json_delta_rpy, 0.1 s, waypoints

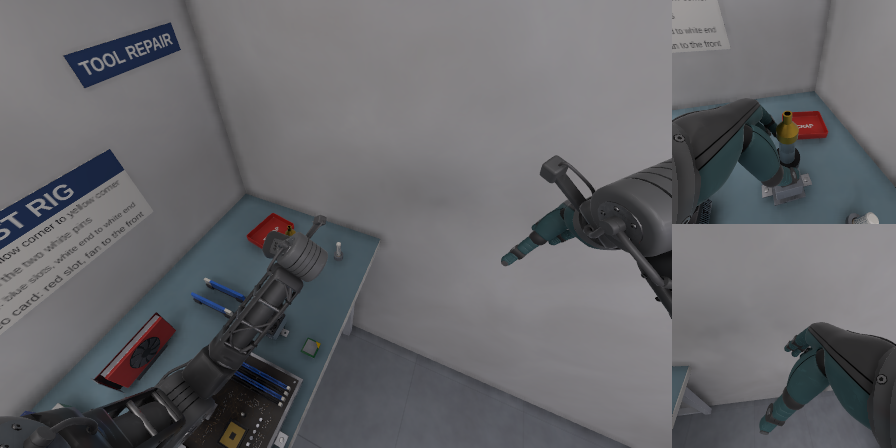R 638 -38 1162, -1 29 -96, 96 -26 -9, 96, tips 15 -12 123, 21 106 124, 4 106 125, -13 107 122. L 514 408 935, 51 13 -85, 26 -97 1, 28, tips 15 -17 124, 15 -76 126, 6 -44 68, -10 -41 61. Base. Camera 223 47 1527, 53 40 -75, 60 -80 0

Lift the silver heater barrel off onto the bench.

{"right": {"position": {"x": -0.1, "y": 0.1, "z": 0.0}}, "left": {"position": {"x": -0.4, "y": 1.3, "z": 19.7}, "rotation": {"roll": 0.6, "pitch": -1.7, "yaw": -7.5}, "grip": 0.16, "thumb": {"thumb_x": 0.1, "thumb_y": -6.8, "thumb_z": -0.5}, "index": {"index_x": 0.6, "index_y": 6.9, "index_z": -0.5}, "middle": {"middle_x": 0.0, "middle_y": -0.2, "middle_z": 4.5}, "ring": {"ring_x": -0.1, "ring_y": 0.3, "ring_z": 4.1}}, "base": {"forward": 0.6, "left": 0.1, "turn_left": 0.0}}
